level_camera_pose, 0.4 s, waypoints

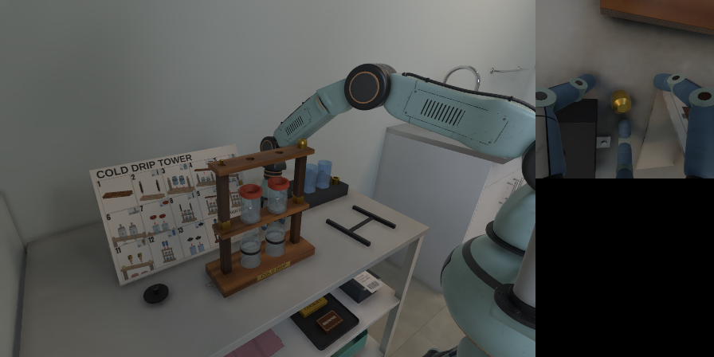R 17 546 833, -6 98 -18, -97 -10 -21, 77, tips 0 -47 146, 40 23 147, -40 23 147. Base. Camera 568, 1 42 91, 100 -3 0
R504637458494598482403490479077t500500500i500500500m500500500 B500500500

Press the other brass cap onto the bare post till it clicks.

R504637458494598482403490479057t500513499i485492497m516491497
